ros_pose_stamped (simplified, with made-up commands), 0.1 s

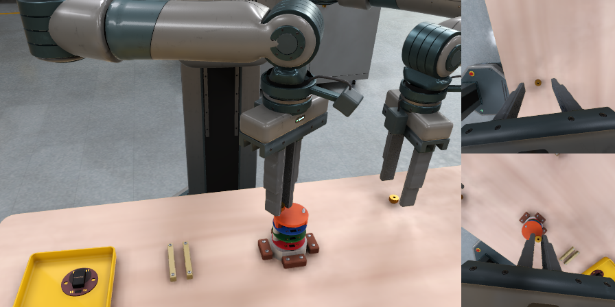R 647 45 102, 1 0 -100, 63 -78 0, 16. L 542 285 37, -1 0 -100, 100 10 -1, 65. Camera 1161 -69 532, -83 7 -55, 8 100 0
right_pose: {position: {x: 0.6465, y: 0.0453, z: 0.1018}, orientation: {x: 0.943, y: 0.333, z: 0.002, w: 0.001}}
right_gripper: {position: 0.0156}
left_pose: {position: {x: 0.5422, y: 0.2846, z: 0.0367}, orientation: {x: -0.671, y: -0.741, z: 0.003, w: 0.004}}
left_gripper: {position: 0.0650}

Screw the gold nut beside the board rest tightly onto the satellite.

right_pose: {position: {x: 0.6465, y: 0.0452, z: 0.1004}, orientation: {x: 0.943, y: 0.333, z: 0.002, w: 0.001}}
right_gripper: {position: 0.0000}
left_pose: {position: {x: 0.5421, y: 0.2847, z: 0.0367}, orientation: {x: -0.671, y: -0.741, z: 0.003, w: 0.004}}
